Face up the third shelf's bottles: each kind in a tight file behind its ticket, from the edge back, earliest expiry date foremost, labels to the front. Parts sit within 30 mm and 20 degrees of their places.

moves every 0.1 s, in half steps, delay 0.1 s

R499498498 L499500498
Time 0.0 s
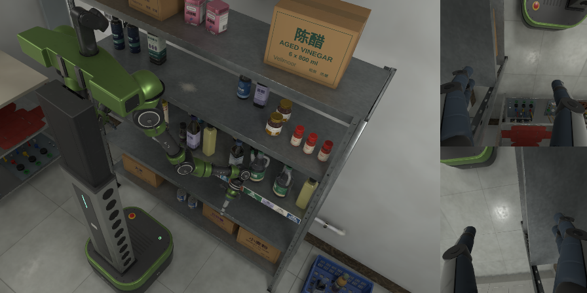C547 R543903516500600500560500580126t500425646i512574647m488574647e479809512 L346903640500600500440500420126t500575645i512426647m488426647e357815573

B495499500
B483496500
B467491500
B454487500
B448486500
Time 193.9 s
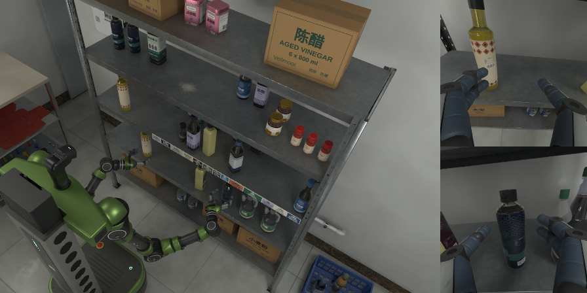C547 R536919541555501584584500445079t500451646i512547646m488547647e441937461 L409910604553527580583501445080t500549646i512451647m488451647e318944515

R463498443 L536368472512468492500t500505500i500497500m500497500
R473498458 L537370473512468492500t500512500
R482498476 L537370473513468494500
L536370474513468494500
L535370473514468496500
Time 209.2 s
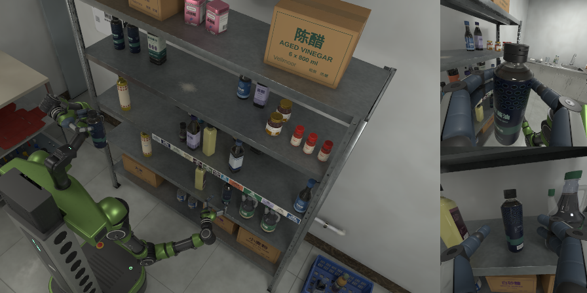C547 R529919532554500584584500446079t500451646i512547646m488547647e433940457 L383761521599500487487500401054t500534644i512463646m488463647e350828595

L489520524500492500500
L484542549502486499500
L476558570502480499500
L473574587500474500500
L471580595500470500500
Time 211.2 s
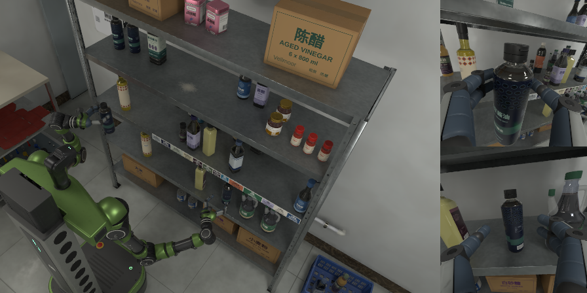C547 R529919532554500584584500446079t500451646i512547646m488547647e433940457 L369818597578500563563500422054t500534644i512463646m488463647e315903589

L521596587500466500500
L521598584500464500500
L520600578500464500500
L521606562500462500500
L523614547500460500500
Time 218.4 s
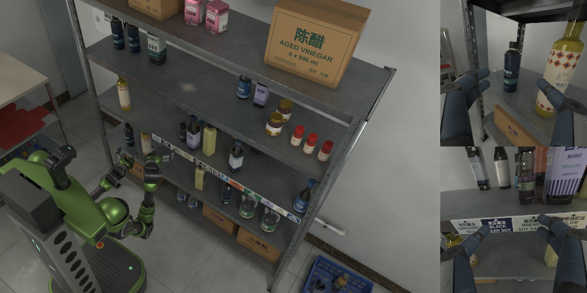C547 R448864582551519584586500448079t500451646i512547646m488547647e423932494 L382919622488500599599500512079t500549646i512453646m488452646e311944508

R396428560493498504500
R402432562495498503500
R414436563495498503500
R443450566
R474464567498498501500
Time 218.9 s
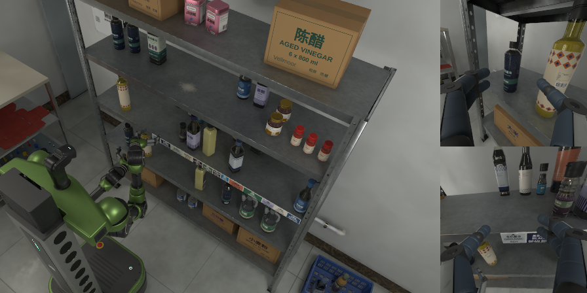C547 R425849597549525583586500449079t500451646i512547646m488547647e410916518 L382919622488500599599500512079t500549646i512453646m488452646e311944508

R509482568
R529492570
R541498571
R544498572
R544498572
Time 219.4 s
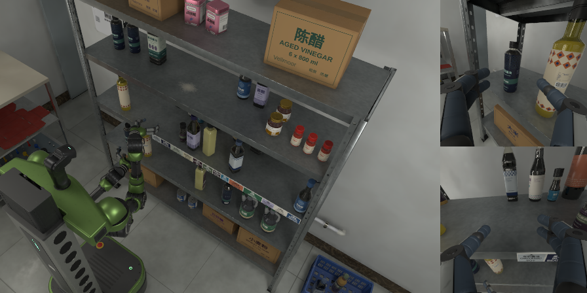C547 R427846611549526583586500450079t500451646i512547646m488547647e412911523 L382919622488500599599500512079t500549646i512453646m488452646e311944508

R544498572
R542498573
R542498573
R541498571
R543498570
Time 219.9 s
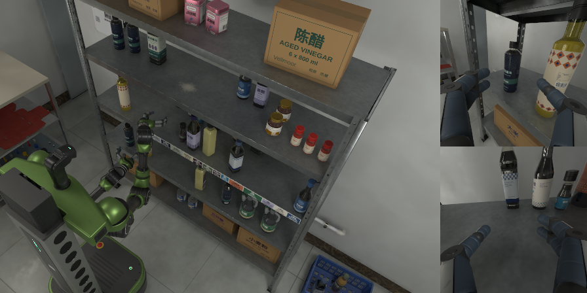C547 R436846627549526583586500450079t500451646i512547646m488547647e418904527 L382919622488500599599500512079t500549646i512453646m488452646e311944508

R543498570
R544498572
R540498569
R539498563
R530498550
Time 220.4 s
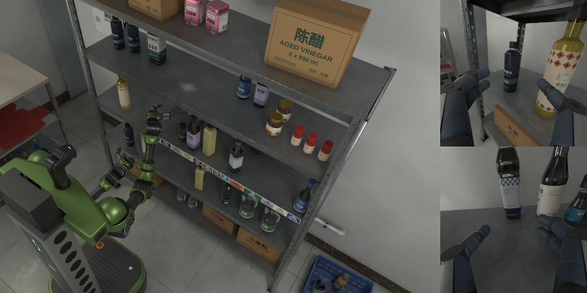C547 R445846643549526583586500450079t500451646i512547646m488547647e422896531 L382919622488500599599500512079t500549646i512453646m488452646e311944508

R522498534
R512496518
hold
hold
hold
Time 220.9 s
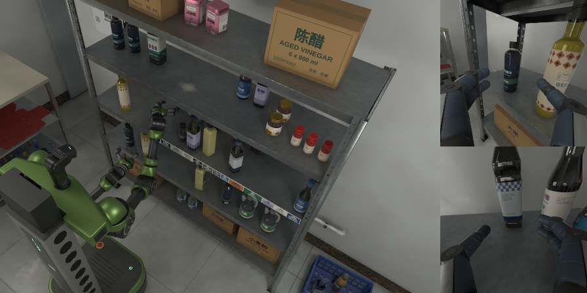C547 R450846651549526584586500450079t500451646i512547646m488547647e425890534 L382919622488500599599500512079t500549646i512453646m488452646e311944508

hold
hold
R501500497 L502498499
L503498498
hold
R499498496
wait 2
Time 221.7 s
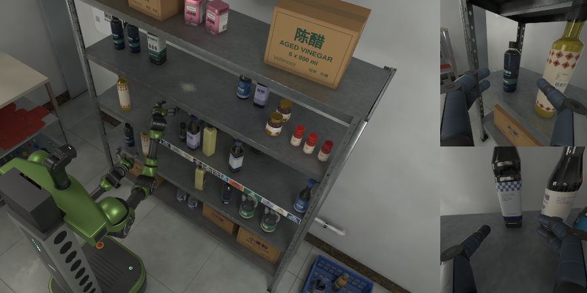C547 R450846650549525584586500450079t500451646i512547646m488547647e425891534 L383919622488500599599500512079t500549646i512453646m488452646e311944508

R501498497
R503498501
R505498508
R511498521
R518498536500502500500
R526498547
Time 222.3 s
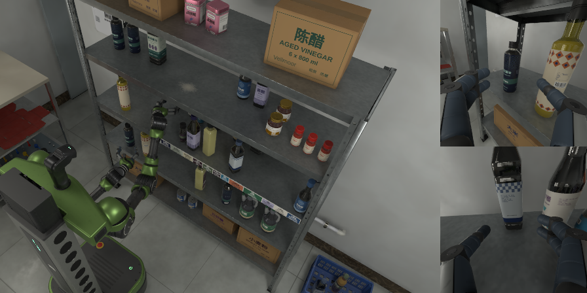C547 R451846653549526584586500450079t500451646i512547646m488547647e425890534 L383919622488500599599500512079t500549646i512453646m488452646e311944508

R529498552
R530498550500502500500
R528498546
R524496541
R522496538
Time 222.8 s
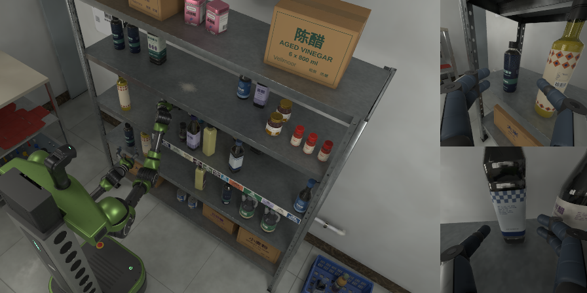C547 R457846664550526583586500448079t500451646i512547646m488547647e427879538 L383919622488500599599500512079t500549646i512453646m488452646e311944508

R520498535
R520498530
R516498525
R514496517
R508498509
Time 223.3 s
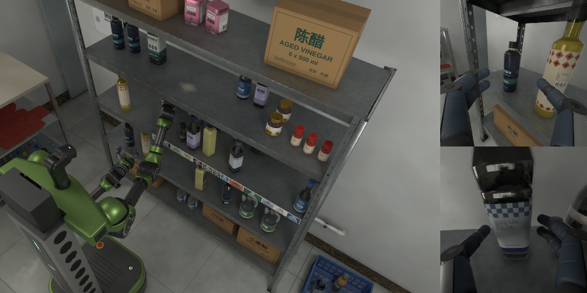C547 R462846671550526583586500448079t500451646i512547646m488547647e429869540 L383919622488500599599500512079t500549646i512453646m488452646e311944508

R504496502500500500500
hold
hold
Rt500505500i500495500m500495500
hold
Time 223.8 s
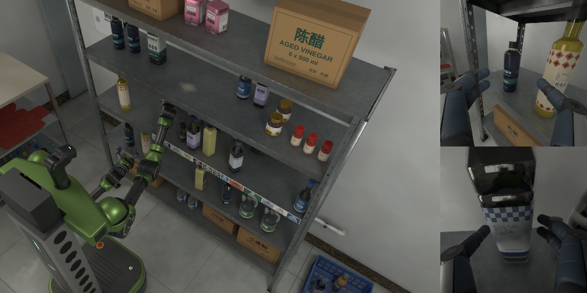C547 R462846672550526583586500448079t500451646i512547646m488547647e430866541 L383919622488500599599500512079t500549646i512453646m488452646e311944508

Rt500505500i500495500m500495500
Rt500505500i500495500m500495500
Rt500505500i500495500m500495500
Rt500505500i500495500m500495500
Rt500505500i500495500m500495500
